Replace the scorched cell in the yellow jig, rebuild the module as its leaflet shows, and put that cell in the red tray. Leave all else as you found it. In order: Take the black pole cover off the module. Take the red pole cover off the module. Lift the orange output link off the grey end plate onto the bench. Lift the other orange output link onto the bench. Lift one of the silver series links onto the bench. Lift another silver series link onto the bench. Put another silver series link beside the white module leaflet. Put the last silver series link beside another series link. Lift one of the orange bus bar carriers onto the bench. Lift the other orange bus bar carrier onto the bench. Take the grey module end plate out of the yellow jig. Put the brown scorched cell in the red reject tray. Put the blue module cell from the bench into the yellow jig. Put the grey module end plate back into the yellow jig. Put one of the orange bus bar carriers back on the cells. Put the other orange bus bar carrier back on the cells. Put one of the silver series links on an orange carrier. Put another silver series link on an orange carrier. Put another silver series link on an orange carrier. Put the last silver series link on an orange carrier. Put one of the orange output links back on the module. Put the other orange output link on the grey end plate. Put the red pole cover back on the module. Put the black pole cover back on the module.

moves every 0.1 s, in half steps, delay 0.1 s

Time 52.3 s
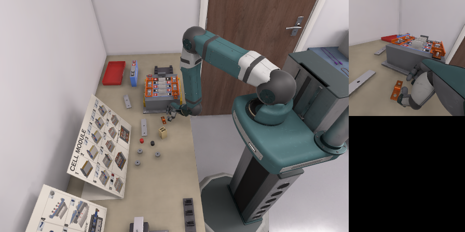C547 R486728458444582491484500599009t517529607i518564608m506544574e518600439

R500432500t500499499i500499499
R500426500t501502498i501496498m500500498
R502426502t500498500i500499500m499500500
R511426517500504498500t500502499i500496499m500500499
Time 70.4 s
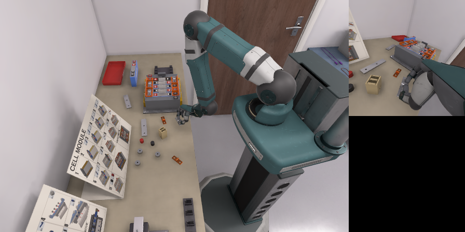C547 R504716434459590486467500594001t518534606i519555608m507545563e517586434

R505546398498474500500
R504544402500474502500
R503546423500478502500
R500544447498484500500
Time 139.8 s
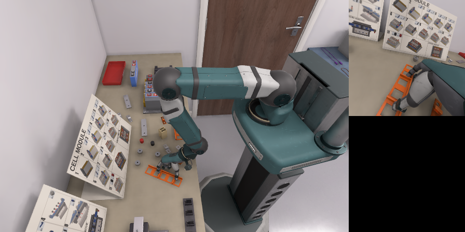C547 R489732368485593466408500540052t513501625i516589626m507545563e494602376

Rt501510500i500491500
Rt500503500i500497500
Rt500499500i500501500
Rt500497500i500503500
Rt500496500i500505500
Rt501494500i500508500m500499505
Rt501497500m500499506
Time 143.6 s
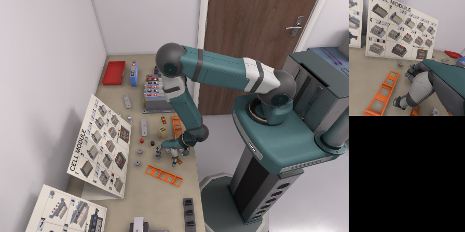C547 R488719382480593468415500553061t515509625i521585626m504584626e498587388

R496468583500524500500t500510500i500488500m500488500
R496468583500524500500t500509500i500487500m500487500
R496468583500524500500t500510500i500494500m500494500
R496472583500522500500t500503500i500495500m500495500
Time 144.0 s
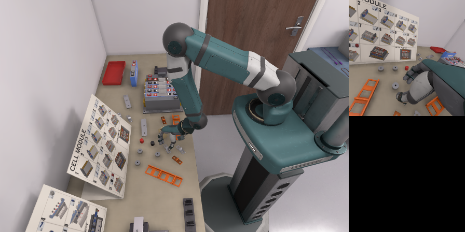C547 R486712399474592472427500568033t515522625i521570626m504569626e503579402

R497474585502522500500t500504500
R495478586502522500500t500503499i500496499m500497499
R497480587500522500500t500503500i500499500m500500499
R497482587500520500500t500501500
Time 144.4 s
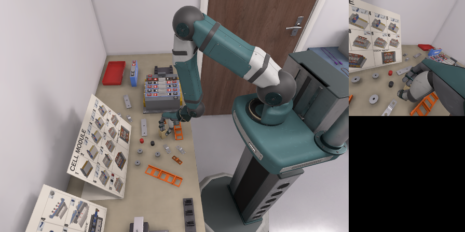C547 R485706416470592476439500579022t515528624i521565625m504564626e511571413

R497482587502520502500m500501500
R497484587500518500500
R497484587500518500500
R497484587500518500500
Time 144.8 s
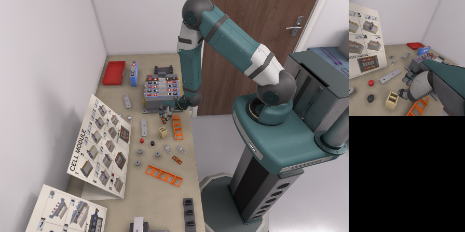C547 R484703434467592481451500587021t515529624i521565626m504565625e518567421

R497484587500516500500
R497484587502516500500
R497488589502514500500
R497492587500514500500
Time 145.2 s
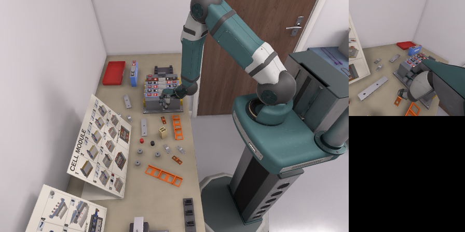C547 R482699452464592485462500592021t515529624i521565626m504565625e524565427

R499494587500514500500
R499496589500514502500
R497498589502512502500
R497498587502512500500
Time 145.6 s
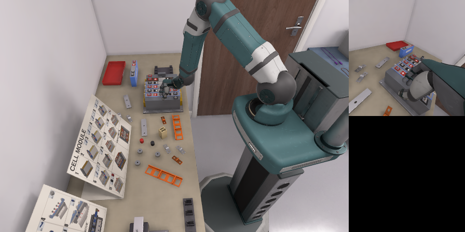C547 R481698471463592489472500596021t515529624i521565626m504565625e529566433

R499500587500512500500
R499500589500510500500
R497500587500510500500
R497498587502510502500
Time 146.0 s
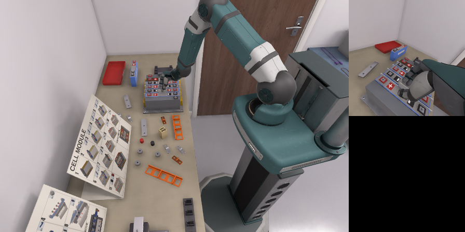C547 R479698489462592492480501598021t515529624i521565626m504565625e531570438

R499498587502510502500
R497498587500508500500
R497500587500508500500
R497500587502508500500
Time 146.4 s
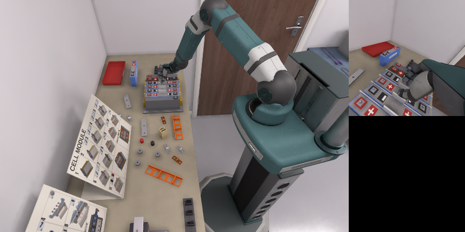C547 R478698508461592494486501599021t515529624i521565626m504565625e534577444

R497500587502508502500
R498500583500508502500
R499500577500506500500
R498508557502504500500
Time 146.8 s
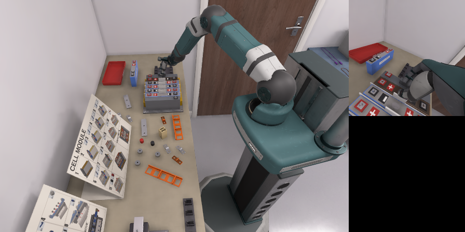C547 R477698526460592496492501600021t515529624i521565626m504565625e535586449

R500520530
R502524512
R503520504
R502514502
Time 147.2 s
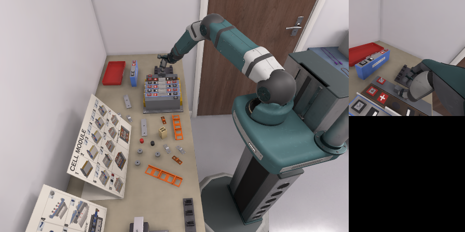C547 R476701534461592497494500600021t515529624i521565626m504565625e536594452

hold
hold
hold
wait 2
R500510498
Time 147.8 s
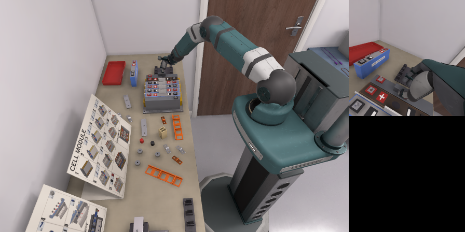C547 R476703534460592498494500600021t515529624i521565626m504565625e536596452

R502520498
R502522500500502502500
R500520500
R500514500500500500500
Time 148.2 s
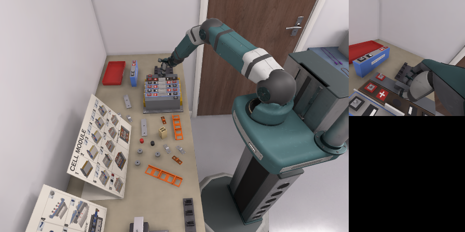C547 R476707534460591498495500600021t515529624i521565626m504565625e535598452

R500508500
R500504500
hold
hold
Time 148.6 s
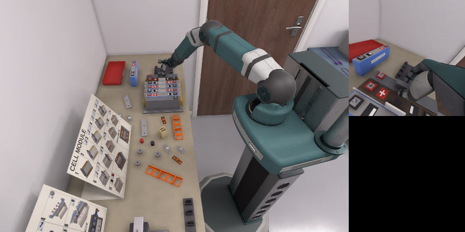C547 R476709534460592498494500600021t515529624i521565626m504565625e535600453

hold
Rt500505500i500494500m500496501
Rm500496500
Rt500505500i500493500m500500499
Rt500500499i500493500m500501499
Rt500501499i500496499m500499499
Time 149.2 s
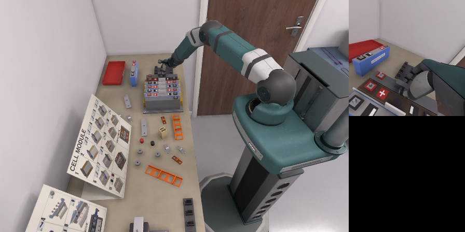C547 R476709534460592498494500600015t515532625i521559626m504564626e535600453

Rt501511497i500492497m500495499
Rt502522493i499487494m500492498
Rt503529489i499483492m500490496
Rt503527489m500489496
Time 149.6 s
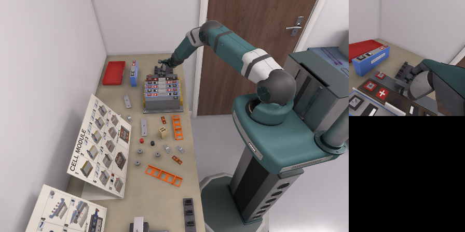C547 R476709534460592498494500600012t515533624i521557626m504564625e535600453

hold
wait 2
R500492498
R500478498
R500460500
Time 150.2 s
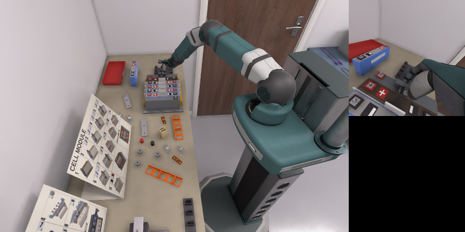C547 R477708534460592498494500600012t516534624i523557626m504564626e535600453

R500442500m501488494
R500434500
R500444500
R500462498
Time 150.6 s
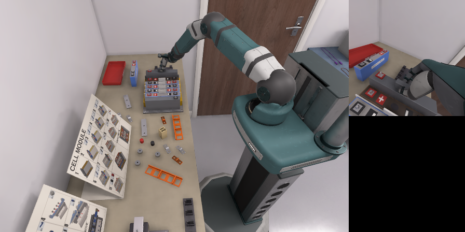C547 R477698534460592498494500600012t516534624i523557625m505564626e536592452

R500474498
R498482498
hold
hold
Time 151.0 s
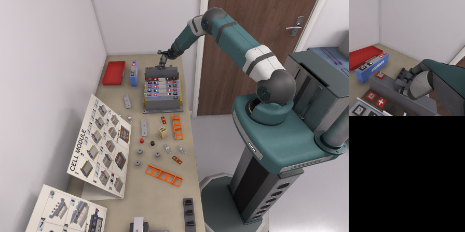C547 R477694534460592498494500600012t516534624i523557625m505564626e537588451

hold
hold
hold
R499492496
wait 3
